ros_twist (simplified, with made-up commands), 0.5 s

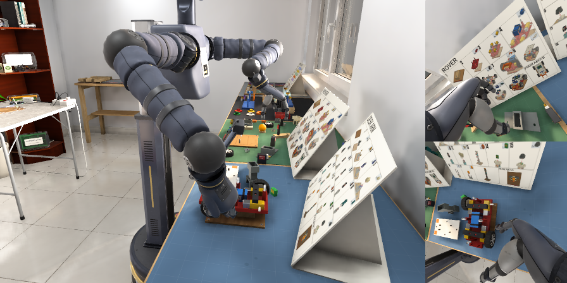R 246 -573 869, -51 70 -50, 70 1 -71, 96, tips 15 -12 123, 24 104 125, 6 102 125, -10 40 66, -21 39 59. L 411 1 918, 0 0 -100, -100 -9 0, 53, tips 15 0 124, 15 -93 125, 6 -44 74, -10 -40 66, -22 -39 59. Base. Camera 359 -1178 1216, -16 93 -33, 99 17 0

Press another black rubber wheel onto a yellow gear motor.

right_twist: {linear: {x: 0.000, y: 0.012, z: 0.027}, angular: {x: -0.03, y: -0.02, z: 0.10}}
right_gripper: {position: 0.081}
right_thumb: {thumb_x: 0.000, thumb_y: 0.022, thumb_z: 0.004}
right_index: {index_x: 0.000, index_y: -0.028, index_z: 0.002}
right_middle: {middle_x: 0.001, middle_y: -0.025, middle_z: -0.001}
right_ring: {ring_x: 0.000, ring_y: 0.000, ring_z: 0.000}
right_little: {little_x: 0.000, little_y: 0.000, little_z: 0.000}
left_twist: {linear: {x: 0.002, y: 0.028, z: 0.016}, angular: {x: 0.00, y: 0.00, z: -0.09}}
left_gripper: {position: 0.053}
left_thumb: {thumb_x: 0.000, thumb_y: 0.000, thumb_z: 0.000}
left_index: {index_x: 0.000, index_y: 0.000, index_z: 0.000}
left_middle: {middle_x: 0.000, middle_y: 0.000, middle_z: 0.000}
left_ring: {ring_x: 0.000, ring_y: 0.000, ring_z: 0.000}
left_little: {little_x: 0.000, little_y: 0.000, little_z: 0.000}
cmd_vel: {linear: {x: 0.000, y: 0.000}, angular: {z: 0.000}}
